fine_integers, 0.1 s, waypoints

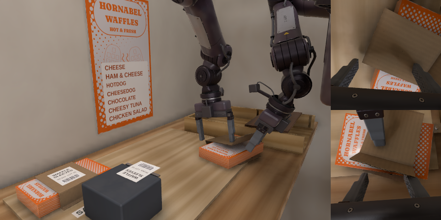R 328 -97 64, 44 8 -89, 17 -99 0, 64. L 446 -71 60, -16 -2 -99, -97 -17 16, 98. Base. Camera 28 528 324, 73 -65 -23, -67 -74 -3
32768,-9705,6400,-30038,-2577,-7139,6426,44612,-7086,5997,23072,-19452,-1598,9838,0,0,0

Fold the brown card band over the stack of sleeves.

32292,-9740,6371,-30176,-2616,-6725,6416,45047,-7210,6207,23169,-19445,-1213,9798,44,-23,0
